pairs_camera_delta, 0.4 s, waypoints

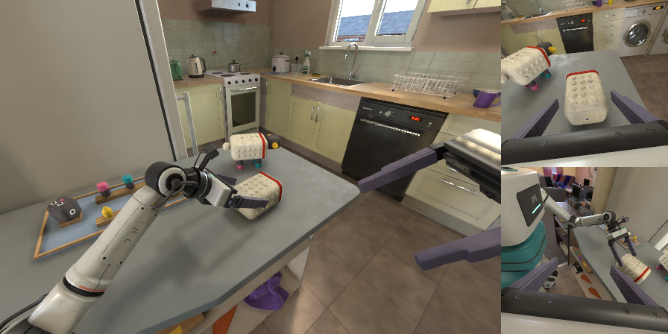R 207 69 285, -84 46 29, -1 -54 84, 128. L -11 73 582, 60 19 78, 68 40 -62, 128. Base. Camera 452, 0 -84 -54

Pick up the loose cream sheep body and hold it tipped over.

R: position x=+0 y=+0 z=+0 | L: position x=+22 y=+30 z=+43 rotation rx=+0.0 ry=-0.3 rz=-0.2 | base forward=+0 left=+0 turn_left=+0.0
